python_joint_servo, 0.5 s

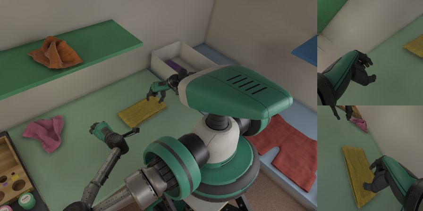R joints 60 63 -62 115 72 -45 0, 506 -134 79, 10 12 -99, 66 73 16, 32, tips 15 14 124, 15 79 126, 7 44 74, -10 40 66, -21 39 59. L joints 35 74 -54 138 -3 -61 83, 479 211 77, 43 -1 -90, -90 -3 -43, 34, tips 14 -23 124, 21 -71 125, 4 -72 125, -13 -72 122, -28 -74 109. Torso joints 213. Base. Camera -160 515 1015, 48 -50 -72, -65 -76 9
right.servo_j([1.056, 1.097, -1.079, 2.012, 1.253, -0.777, 0.008])
right.gripper.move(0.032)
right.move_thumb(0.015, 0.014, 0.124)
right.move_index(0.015, 0.079, 0.126)
right.move_middle(0.007, 0.044, 0.074)
right.move_ring(-0.010, 0.040, 0.066)
right.move_little(-0.021, 0.039, 0.059)
left.servo_j([0.613, 1.284, -0.950, 2.401, -0.048, -1.065, 1.456])
left.gripper.move(0.034)
left.move_thumb(0.014, -0.023, 0.124)
left.move_index(0.021, -0.071, 0.125)
left.move_middle(0.004, -0.072, 0.125)
left.move_ring(-0.013, -0.072, 0.122)
left.move_little(-0.028, -0.074, 0.109)
torso.move(0.213)
base.move(0.000, 0.000, 0.000)

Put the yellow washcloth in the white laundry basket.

right.servo_j([1.127, 0.925, -1.086, 1.793, 1.537, -0.936, -0.467])
right.gripper.move(0.034)
right.move_thumb(0.015, 0.013, 0.124)
right.move_index(0.015, 0.080, 0.126)
right.move_middle(0.006, 0.044, 0.074)
left.servo_j([0.547, 1.455, -0.915, 2.355, -0.136, -0.937, 1.629])
left.gripper.move(0.033)
left.move_thumb(0.015, -0.023, 0.124)
left.move_ring(-0.013, -0.072, 0.121)
left.move_little(-0.028, -0.073, 0.109)
